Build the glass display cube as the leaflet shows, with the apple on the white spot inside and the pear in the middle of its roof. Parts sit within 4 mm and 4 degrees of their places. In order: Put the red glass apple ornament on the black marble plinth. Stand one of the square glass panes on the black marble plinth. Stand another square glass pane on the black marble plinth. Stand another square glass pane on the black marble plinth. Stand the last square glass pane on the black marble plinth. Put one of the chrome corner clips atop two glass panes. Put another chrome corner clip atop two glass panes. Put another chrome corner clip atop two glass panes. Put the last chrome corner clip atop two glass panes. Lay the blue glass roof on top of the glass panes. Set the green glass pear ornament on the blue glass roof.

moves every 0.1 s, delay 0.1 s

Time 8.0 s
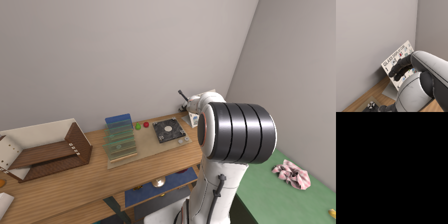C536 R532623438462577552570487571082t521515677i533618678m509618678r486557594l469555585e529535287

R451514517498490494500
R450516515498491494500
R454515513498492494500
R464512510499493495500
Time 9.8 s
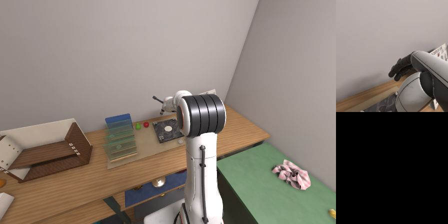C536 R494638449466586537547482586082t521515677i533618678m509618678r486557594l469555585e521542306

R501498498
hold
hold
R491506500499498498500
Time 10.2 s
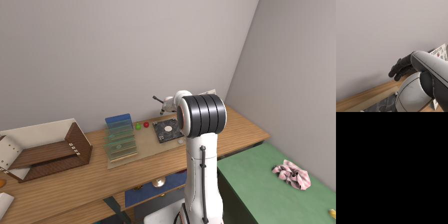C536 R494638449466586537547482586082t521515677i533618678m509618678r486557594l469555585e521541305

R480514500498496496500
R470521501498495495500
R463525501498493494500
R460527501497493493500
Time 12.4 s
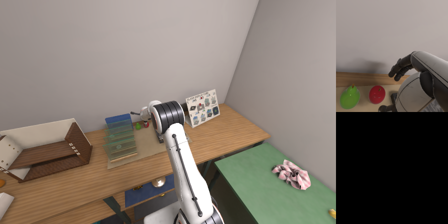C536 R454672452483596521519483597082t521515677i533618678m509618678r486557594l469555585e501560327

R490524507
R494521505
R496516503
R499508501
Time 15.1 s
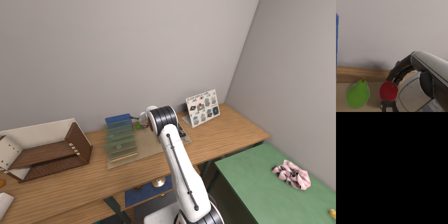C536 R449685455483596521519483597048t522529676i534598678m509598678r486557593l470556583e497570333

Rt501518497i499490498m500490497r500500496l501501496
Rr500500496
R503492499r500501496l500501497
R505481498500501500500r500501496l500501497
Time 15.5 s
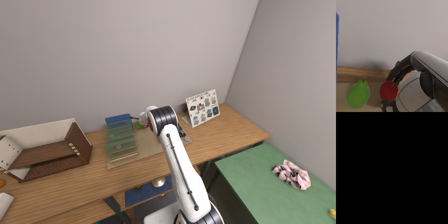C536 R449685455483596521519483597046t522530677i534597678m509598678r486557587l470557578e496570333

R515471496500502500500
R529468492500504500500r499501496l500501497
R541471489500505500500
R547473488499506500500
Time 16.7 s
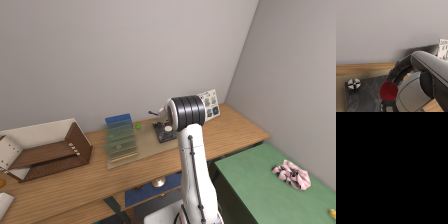C536 R497669444487596524541483590046t521530677i534597678m508597678r485561579l469560572e516549318

R509513496
R504507498
hold
R501499499
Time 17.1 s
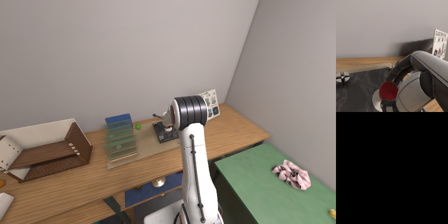C536 R503675442488596524544484588046t521530677i534597678m508597678r485561579l469560572e517550320

hold
R500499499
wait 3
R501501499
R500503499
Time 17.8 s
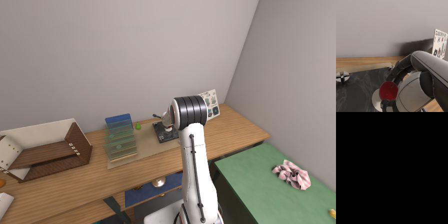C536 R504675442488596524544483588046t521530677i534597678m508597678r485561579l469560572e517550320

R500505500
R500504500
R501504499
R501503499
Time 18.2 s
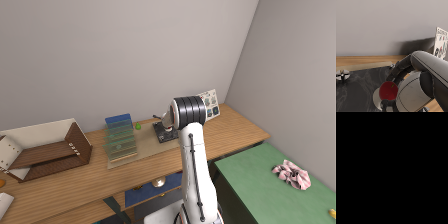C536 R503678443488596524544484588046t521530677i534597678m508597678r485561579l469560572e517552322

R501504499t503519497i498491498m500492498
R500504499
R500505499
R500498499
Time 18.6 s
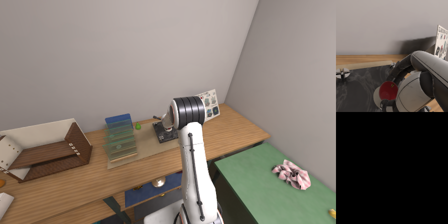C536 R504679443488596524544483588046t522530677i533597678m508597678r485561579l469560572e517552323

hold
Rt501518496
R501499498
hold
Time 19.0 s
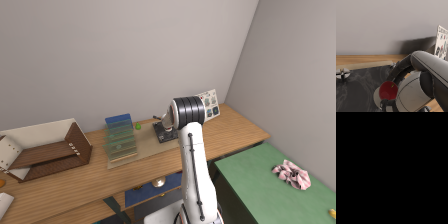C536 R503679443488596524544483588046t523530677i533597678m508597678r485561579l469560572e517552323

hold
R500500499t500511498i499494498m500495498
Rt500502500i500499500m500499500
Rt500499500i500501500m500501500
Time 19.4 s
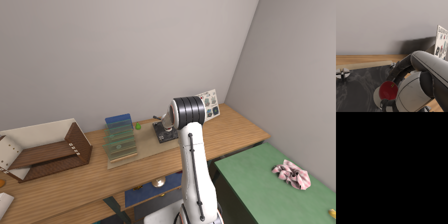C536 R504679443488596524544483588046t522530677i533597678m508597678r485561579l469560572e517552323

Rt500499500i500502500m500502500
Rt500499500i500502500m500502500
Rt500498500i500503500m500503500
Rt500493500i500509500m500509500r500498503l501498503
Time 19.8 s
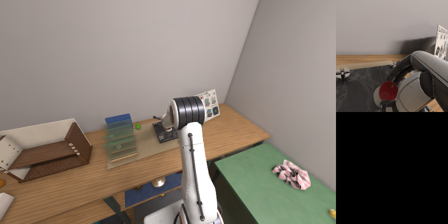C536 R503679443488596524544483588050t522528677i533599678m508599678r485561579l469560572e517552323

R501496499t500489500i500513500m500513500r500499505l500498505
R502485498t499492500i500512500m500512500r500497510l501497509
R501473495501500500500t499497500l500499506
R497463489502498501500r500500505l500500504
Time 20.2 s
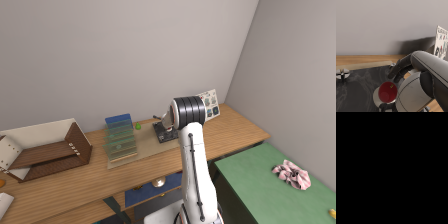C536 R504678443488596524544483588069t522520677i533610678m509610678r486559583l469558576e517551321

R491462484503495502500r500500503l501500502
R485468481504492504500r500500503l501500502
R480478478504491505500l501500502
R474480473501489505500r500499502l500500502
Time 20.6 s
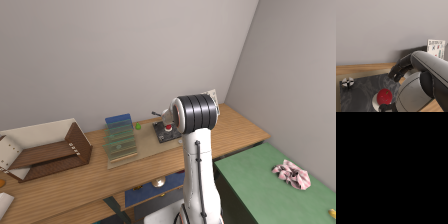C536 R500662437484595528538480590075t521518677i533614678m509615678r486558591l469557582e519544309

R469477470498488506500r500499502
R466473468498487506500l501499501
R465473468498486505500l501499501
R466474468498486505500
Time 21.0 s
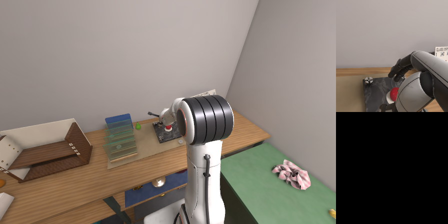C536 R486652425472593525524481595075t521518677i533614678m509615678r486557594l469556584e521538296

R466474468499486506500
R465474468499485506500
R465476469499485506500
R465481470499485506500
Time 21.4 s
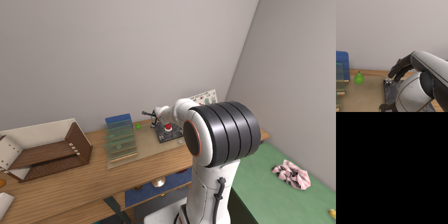C536 R471641412462591518506483598075t521518677i533614678m509615678r486557594l470556585e523535284

R466488470498485505500
R470494474496487502500
R475497480494490499500
R477499482493491497500
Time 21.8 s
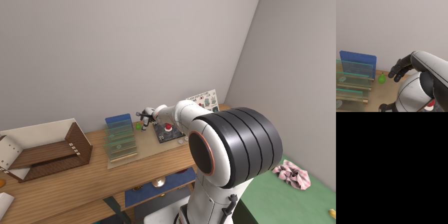C536 R456635399455589507487485598075t521518677i533614678m509615678r486557594l470556585e525534278

R477500481493492495500
R477499481494493494500
R477498481495494492500
R477499482497495491500
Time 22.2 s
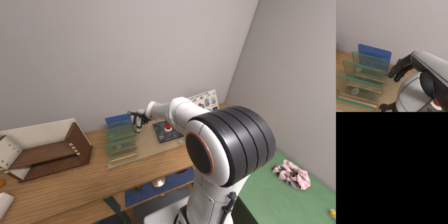C536 R445635390461592494474496597075t521518677i533614678m509615678r486557594l470556585e523534279

R477499482498496491500
R477499481500496490500
R477498481502497489500
R476498480504498489500
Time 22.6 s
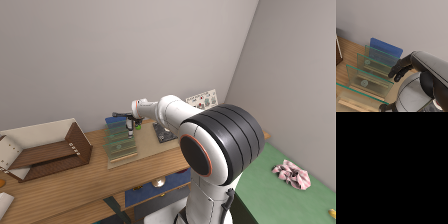C536 R436635382475596489468503595075t521518677i533614678m509615678r486557594l470556585e521535280

R477499479506498490500
R478499480507498491500
R479500481508498492500
R483502484508499493500
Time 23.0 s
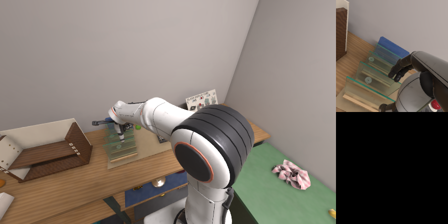C536 R426635374491600496466500594075t521518677i533614678m509615678r486557594l470556585e518535279

R489506489506499496500
R494507494504499499500
R499505497502499500500
R500502498
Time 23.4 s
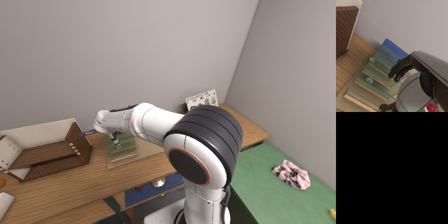C536 R421637369498600506464494593075t521518677i533614678m509615678r486557594l470556585e516535279

hold
hold
hold
hold
hold
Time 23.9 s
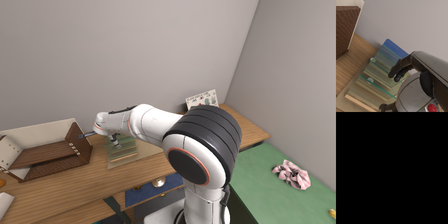C536 R420638369498600506464493593075t521518677i533614678m509615678r486557594l470556585e515535279

R502499500
R503499501
hold
hold
hold
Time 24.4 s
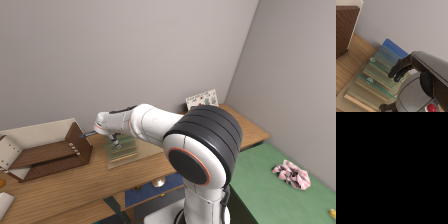C536 R421638369498600506464493593075t521518677i533614678m509615678r486557594l470556585e515535279

R499508503t500505500i500495500m500495500
R497517506t500511500i500489500m500489500
R498523505500499500500t500512500i500488500m500488500
R500524503t500511500i500488500m500487500
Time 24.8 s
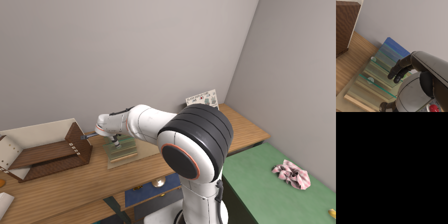C536 R420643371498600506464494593060t521525677i534607678m509607678r486557594l470556585e513536281

R501521501t500510500i500487500m500487500
R501517500t500510500i500487500m500488500
R502509499t500511500i500494500m500494500
Rt500504500i500496500m500496500
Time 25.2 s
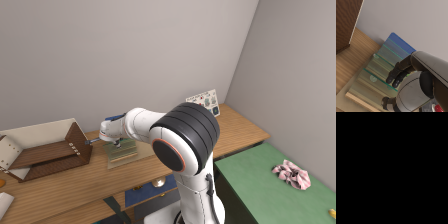C536 R420652371498600506463494593032t521538677i534591678m508592678r486557594l470556585e509537284

hold
Rt500503499i500496499m500497499r500500499l500500499
R501499500i500496500m500497500r500501500l501500500
Rt500505500i500494500m500494500
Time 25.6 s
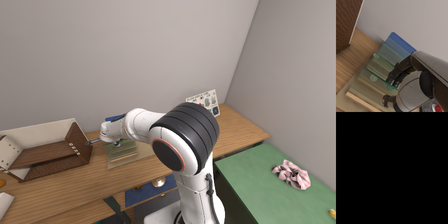C536 R420652371498600506463494593026t521541677i534589678m508589678r486557594l470556584e509537284

Rt500504500l500500501
Ri500494500m500494500
Rt500505500i500494500m500494500
Ri500494500m501494500
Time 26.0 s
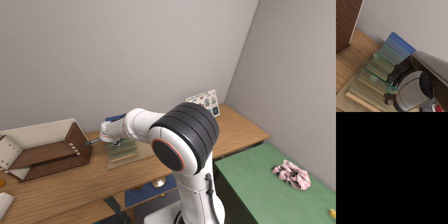C536 R420652371498600506463493593013t522547677i534582678m508582678r486558594l469556585e509537284

Rt500504500i500494499m500494499r500499500
Rt500505500i500494500m500494500
Rt499505500i500496500m500496500
Rt500504499i499499499m500499499r500500499l501500499
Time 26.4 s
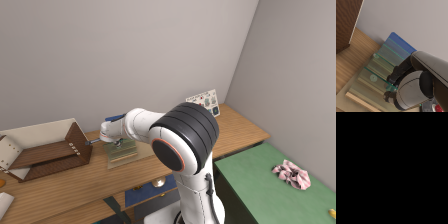C536 R420652371498600506463493593002t522551677i534575679m509575678r486557594l469556585e509537284

Rt501512496i498496497m500496497r500501496l501500497
Rt502519493i498492496m499492495r500500496l501501496
R502497500t502520493i498490496m499491495r500500496l501501496
R504486500500501500500t502520493i498489496m499489495r500500496l501501496
